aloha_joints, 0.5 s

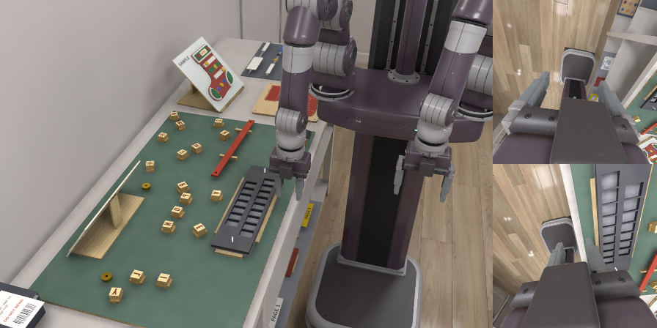R joints 9 23 28 119 1 10 -9, 347 -233 116, 0 0 -100, -2 -100 0, 42. L joints -21 12 25 119 0 25 21, 341 81 188, 0 0 -100, 0 -100 0, 94. Torso joints 779. Base. Camera 1367 -1 991, -76 -26 -60, -31 95 -2
[-0.367, 0.210, 0.428, 2.074, 0.002, 0.429, 0.365, 1.00, 0.157, 0.410, 0.481, 2.078, 0.015, 0.175, -0.152, 0.45, 0.779, 0.000, 0.000, 0.000]

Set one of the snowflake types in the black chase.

[-0.367, 0.211, 0.428, 2.073, 0.002, 0.429, 0.365, 1.00, 0.623, 0.400, 0.475, 2.087, -0.020, 0.180, -0.440, 0.42, 0.779, 0.000, 0.000, 0.000]
